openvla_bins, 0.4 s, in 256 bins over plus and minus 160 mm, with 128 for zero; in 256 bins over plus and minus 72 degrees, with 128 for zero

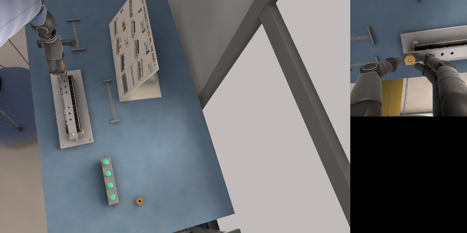R -471 -216 1123, -16 35 92, 8 94 -34, 31, tips 0 -28 177, 15 26 178, -15 26 178. Base. Camera 2002, 16 -34 -93

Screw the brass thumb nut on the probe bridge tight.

127 129 128 140 102 59 52 128 128 128 128 128 128 128 128 128 128 128 128
